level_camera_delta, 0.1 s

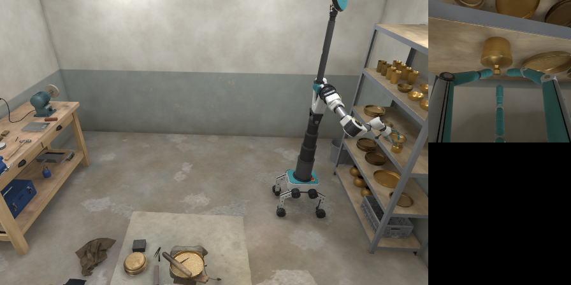R 1493 1259 2020, 77 63 11, 19 -39 90, 33, tips 0 -23 199, 20 12 200, -20 12 200. Base. Camera 1360, 0 53 85, 100 0 0

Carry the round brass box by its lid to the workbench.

R516513497500500500501t500500500i500500500m500500500 B500500500
